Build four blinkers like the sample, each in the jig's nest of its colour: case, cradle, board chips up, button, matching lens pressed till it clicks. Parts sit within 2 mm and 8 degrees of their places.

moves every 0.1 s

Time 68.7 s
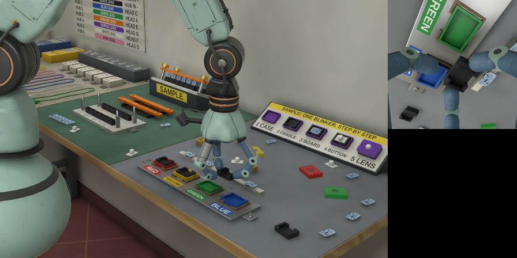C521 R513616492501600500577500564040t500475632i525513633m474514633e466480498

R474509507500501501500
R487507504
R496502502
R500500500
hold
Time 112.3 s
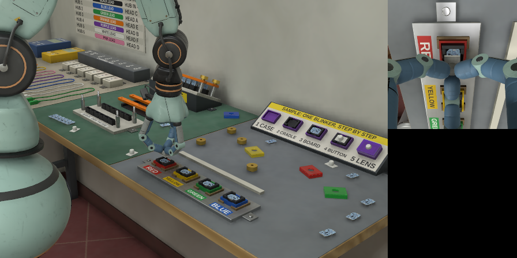C521 R484617526493599508598506517006t500488632i510506632m491505632e454475511

R500506502500499499500
R500506501
R499505500
R499504500
R500504500
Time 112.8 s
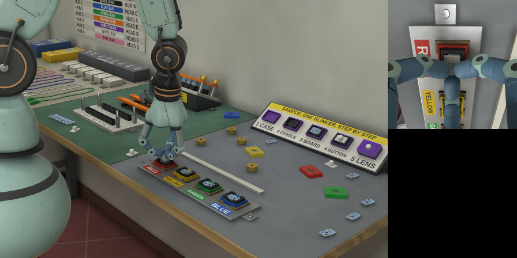C521 R484620526494599508598505518006t500488632i510506632m491505632e457476513

R501503500t500503498i497497499m503499499
R501502499
R500501499497500498500
R499501500492500495500
R498501502493500494500
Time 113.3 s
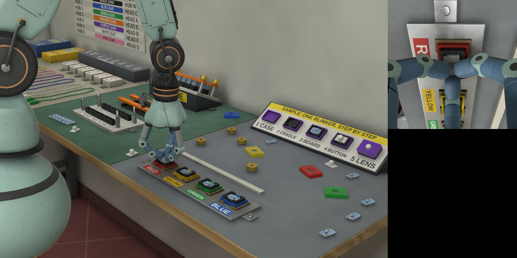C521 R484621526498600501598502518006t500489632i510505633m491506633e456477514

R499501503
hold
hold
hold
Ri496498497m503497498
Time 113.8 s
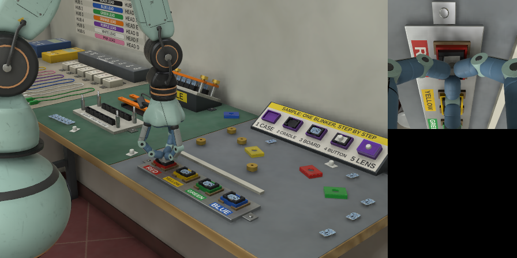C521 R484621526500600500598500517006t500489632i510505633m491506633e455477515

hold
Rt500501499i498499498m501499499
Rt500499500i501500500m500501500
Rt500498500i502501500m498502500
Rt500495500i504502500m496503500
